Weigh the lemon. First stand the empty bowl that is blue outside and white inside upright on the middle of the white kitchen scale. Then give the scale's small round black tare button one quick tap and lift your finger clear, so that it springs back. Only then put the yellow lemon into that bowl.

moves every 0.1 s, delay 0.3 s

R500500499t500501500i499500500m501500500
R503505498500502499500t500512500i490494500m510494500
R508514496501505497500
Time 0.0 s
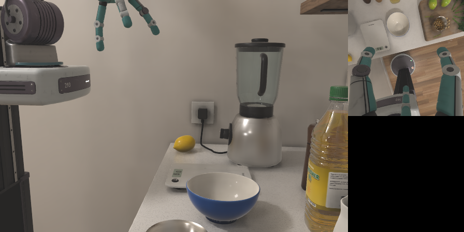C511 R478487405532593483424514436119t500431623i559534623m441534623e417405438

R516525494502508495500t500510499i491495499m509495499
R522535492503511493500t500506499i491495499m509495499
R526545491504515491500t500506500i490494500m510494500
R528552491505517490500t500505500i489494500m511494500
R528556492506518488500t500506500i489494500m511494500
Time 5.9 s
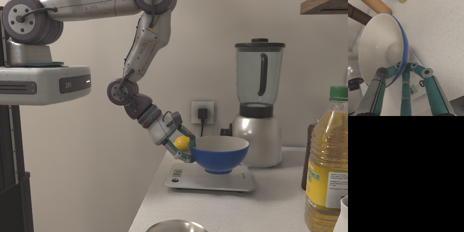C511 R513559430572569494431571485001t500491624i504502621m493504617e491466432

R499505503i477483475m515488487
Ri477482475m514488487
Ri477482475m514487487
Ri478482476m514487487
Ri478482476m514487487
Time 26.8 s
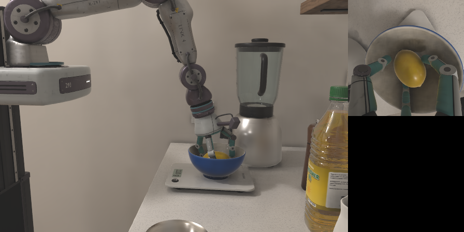C511 R532564443533594501408532476065t500462622i534520623m464521623e490458440

R493471498500500496500t500499500m501499500
R488465498501500494500
R481464498501500492500t500493501i505503501m496502501
R475465497501500489500t500481501i515509501m486508501
R470469497501500487500t500471500i525514500m476514500
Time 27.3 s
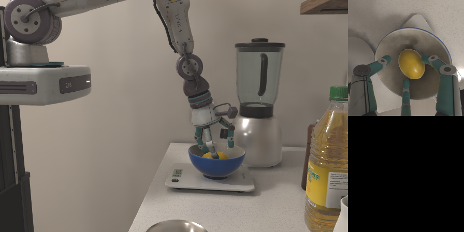C511 R530555442537593502410536476065t500462622i534520623m465520623e485447440

R470475497501500487500t500479500
R473480498501500489500
R480486498501500492500t500496499
R487490498500500494500
R493495498t500499500
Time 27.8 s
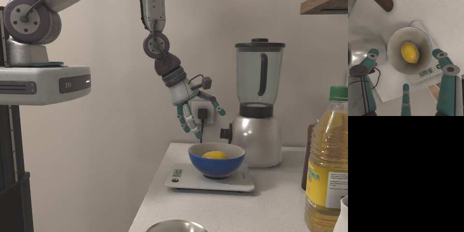C511 R516538442556583502420555477119t500433623i558534623m441534623e478434440

R497498498500500499500
hold
hold
hold
hold
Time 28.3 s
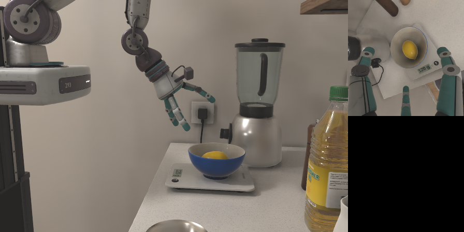C511 R513535442561580503423559477119t500431623i559534623m440534623e477433440

hold
hold
hold
hold
hold
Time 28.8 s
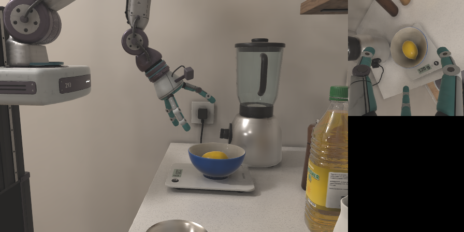C511 R513535442560580503423559477119t500431623i559534623m440534623e477433440

hold
hold
hold
hold
hold
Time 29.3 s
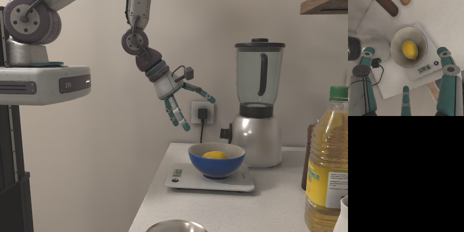C511 R513535442560580503423559477119t500431623i559534623m440534623e477433440

done
